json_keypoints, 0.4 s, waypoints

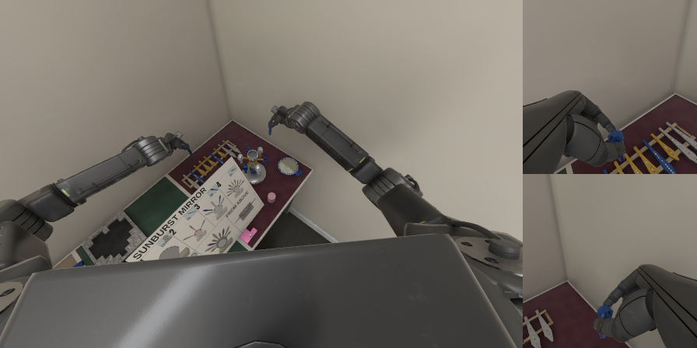R 620 -88 281, 18 54 -82, 95 -31 0, 7, tips 13 25 104, 13 53 106, 5 37 56, -8 35 50, -18 34 45. L 576 257 232, 28 -40 -87, -82 -58 0, 7, tips 13 -27 105, 13 -55 105, 5 -37 55, -8 -35 49, -18 -34 45. Base. Head -5 61. Camera 120 -5 781, 48 -4 -88, -9 -100 0
{"right": {"points": [598.6, -153.0, 379.2, 606.8, -83.5, 280.7, 632.6, -92.0, 280.6], "thumb": [13.2, 25.2, 104.5], "index": [13.1, 53.3, 105.7], "middle": [5.5, 36.7, 55.6], "ring": [-8.3, 35.4, 50.0], "little": [-17.8, 34.3, 45.3]}, "left": {"points": [542.1, 304.9, 337.2, 564.8, 249.6, 232.3, 586.6, 264.9, 232.3], "thumb": [13.4, -26.6, 104.5], "index": [12.8, -55.0, 105.2], "middle": [5.3, -36.7, 55.1], "ring": [-8.3, -34.9, 49.2], "little": [-17.9, -34.3, 44.8]}, "base": [0.0, 0.0, 0.000], "head": [-0.086, 1.064]}

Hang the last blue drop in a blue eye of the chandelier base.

{"right": {"points": [526.1, -125.6, 343.0, 553.1, -61.9, 244.4, 570.2, -72.3, 244.4], "thumb": [13.9, 31.6, 102.8], "index": [13.8, 46.9, 103.8], "middle": [5.5, 36.8, 55.3], "ring": [-8.3, 35.4, 49.9], "little": [-18.2, 34.2, 44.0]}, "left": {"points": [541.5, 305.4, 337.1, 567.3, 252.1, 232.3, 583.6, 263.6, 232.3], "thumb": [14.1, -31.2, 103.4], "index": [13.4, -50.4, 104.2], "middle": [5.3, -36.8, 55.4], "ring": [-8.4, -34.9, 49.1], "little": [-17.5, -34.3, 44.9]}, "base": [-0.3, 0.3, 0.000]}
